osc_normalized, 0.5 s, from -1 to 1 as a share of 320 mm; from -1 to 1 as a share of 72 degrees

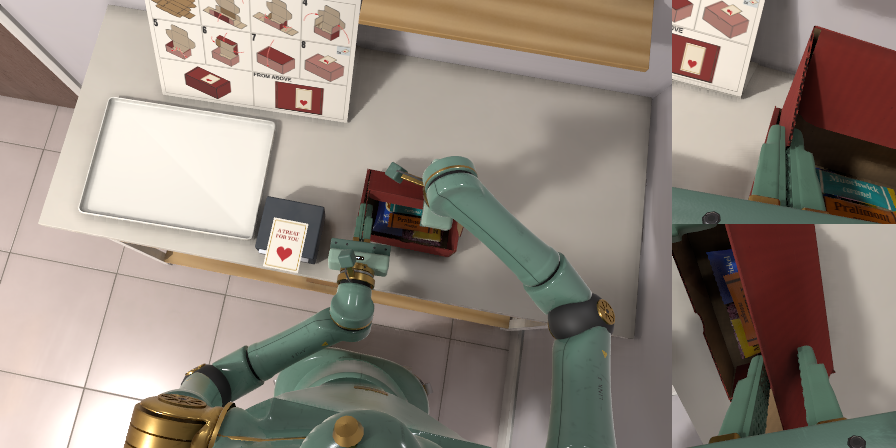R 504 -45 960, 17 0 -99, 99 3 17, 23. L 471 72 907, 98 6 -20, 7 -100 3, 1. Base. Camera 217 68 1923, 21 5 -98, 21 -98 -1

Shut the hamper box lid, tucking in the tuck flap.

[0.010, 0.001, -0.001, -0.002, -0.083, 0.006, 0.60, -0.002, 0.000, -0.001, 0.004, -0.003, 0.000, 0.74, 0.000, 0.000, 0.000]
